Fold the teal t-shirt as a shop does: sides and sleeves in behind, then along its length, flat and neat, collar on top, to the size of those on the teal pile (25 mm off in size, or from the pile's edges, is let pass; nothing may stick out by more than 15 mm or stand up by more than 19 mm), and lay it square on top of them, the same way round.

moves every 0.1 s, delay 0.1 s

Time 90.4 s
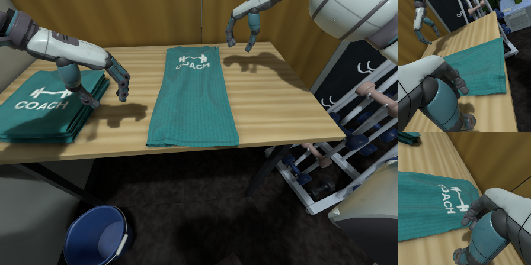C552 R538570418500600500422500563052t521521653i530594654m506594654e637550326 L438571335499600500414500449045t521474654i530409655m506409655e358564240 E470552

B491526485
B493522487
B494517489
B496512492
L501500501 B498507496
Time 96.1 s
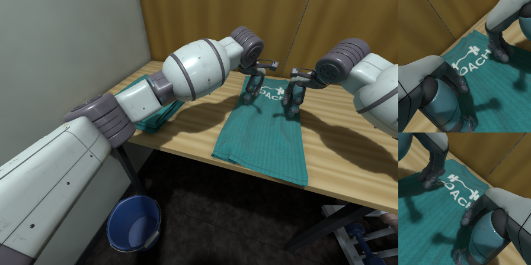C544 R590594388500600500519500598054t521521653i530595654m506596654e652569272 L553594403500600500443500418054t521479654i530405655m506404655e441563325 E497544

hold
R500503500 L500503500
R500506500 L500507501499500500500
R500508500 L500510500e499501500
R500509500499499500500 L500510500
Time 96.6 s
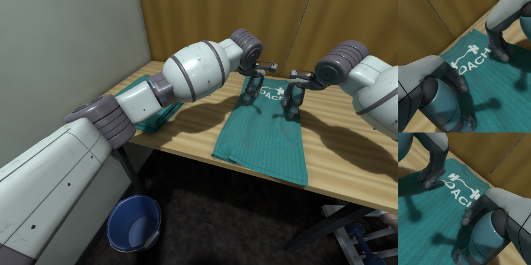C544 R590596388500600500519500598054t521521653i530595654m506596654e652569272 L553597403500600499443499418054t521479654i530405655m506404655e440564325 E497544

R500508500 L500509500
R500506500 L500508500499500500500
R500504500 L500505500
hold
hold
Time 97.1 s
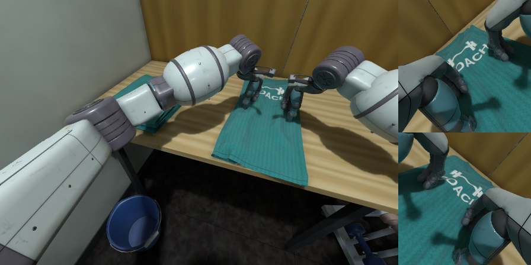C544 R590599388500600499518501598054t521521653i530595654m506596654e652570272 L553600403500600498443499418054t521479654i530405655m506404655e441565325 E497544

hold
Ri500501500
R500502500 L500502500
R500503500 L500503500
R500504500 L500504500
R500504500 L500504500
R500504500 L500504500
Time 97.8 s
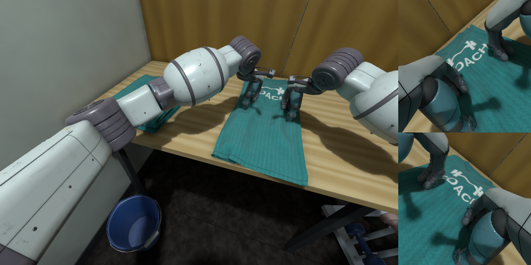C544 R590600388500600499518501598054t521521653i530596654m506596654e652571271 L553601403500600498443499418054t521479654i530405655m506404655e441566325 E497544

R500503500 L500503500i499499500
Ri500500501 L500504500
R500503500
Lt500501499
L500503501
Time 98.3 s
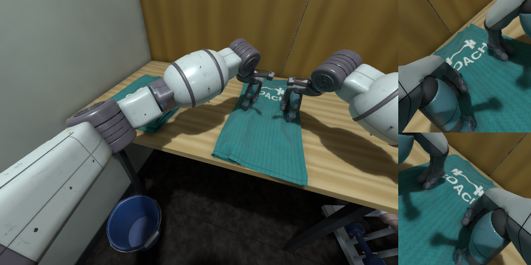C544 R590601388500600500518500598054t521521653i530595655m506596654e653571271 L553602403500600499443499418054t521479653i529405655m506404655e441567325 E497544

R500504501
L500503500
Ri500501500 L500503500i501499500
L500504501
L500504501t501501501
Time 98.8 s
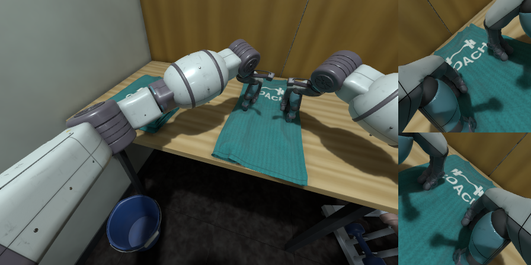C544 R590601388500600500518500598054t521521653i530595655m506596654e653571271 L553603404500600499443499418055t521480653i530404655m506404655e440567325 E497544

R500504500i500501500
hold
Ri500501499
R501504501
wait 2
Rt500502500m500499500 Lt500499500i500501500m500502500
Rt500505500i500497501m500495500 L500504500t500495500i500505500m500505500
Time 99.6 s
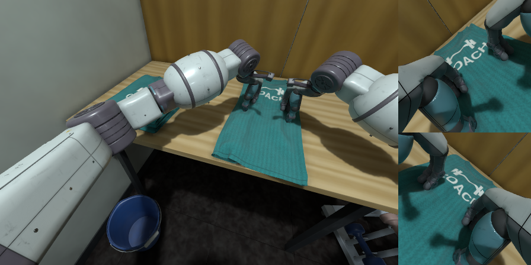C544 R590601388500600500518500598054t521521653i530596654m506595654e653571271 L553603404500600499443499418054t522479653i530405655m506405655e440567325 E497544

R500504500t500505500 Lm500505500
R500504500500500500500t500505500i500496501m500495500 Lt500495500i500505500m500505500
Rt500504500i500495500m500495500 L500505501t500495500i500505500m500506500
Rt500504500i500495500m500495500 Li500505500m500506500
R500505501t500504500i500494500m500495500 Lt500495500i500505500m500506500
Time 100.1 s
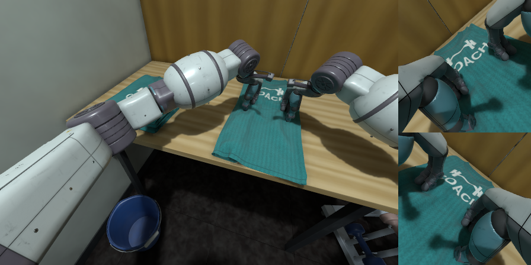C544 R590601388500600501518499598042t521528653i530593655m506587654e653571271 L553603404500600499443499418043t522475654i530410655m506413655e441567325 E497544

Rt500504500i500494500m500495500 Lt500495500i500505500m500506500
Rt500505500i500494500m500495500 Lt500494500i500505500m500506500
Rt500505500i500494500m500495500 Lt500493500i500506500m500506500
Rt500505500i500493500m500495500 Lt500493499i500506499m500507499
Rt500505500i500493500m500495500 Lt500493499i500506500m500507499
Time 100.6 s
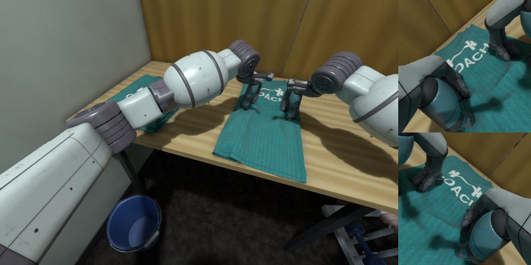C544 R590601388500600501518499598028t521534654i530587655m506579654e653571271 L553603404500600499443499418030t521469654i530417655m506421655e441567325 E497544

Rt500505500i500493500m500495500 Lt500493499i500506500m500507499
Rt500505499i500499499m500495500 L500504500m500506500
Rt500505500m500495500 Lt500495500i500507500m500505500
Rt500505500m500495500 Lt500495500i500507500m500506500
Rt500504500m500495500 L500505500t500494500i500508499m500506499
